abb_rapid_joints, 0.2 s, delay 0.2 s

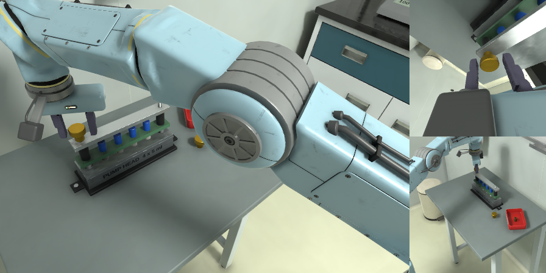R joints -22 68 -7 32 -23 96 16, 733 252 151, 1 0 -100, -45 -90 -1, 41. Torso joints 529. Camera 297 335 527, 50 -52 -69, -65 -75 8
MoveAbsJ [-22.2,67.7,-6.9,31.9,-22.6,95.8,16.1], vmax, fine, tool0;
g_MoveTo 40.6;
Set_torso [529.2];

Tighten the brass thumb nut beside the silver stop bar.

MoveAbsJ [-20.4,63.5,1.8,41.0,-28.2,90.1,-29.9], vmax, fine, tool0;
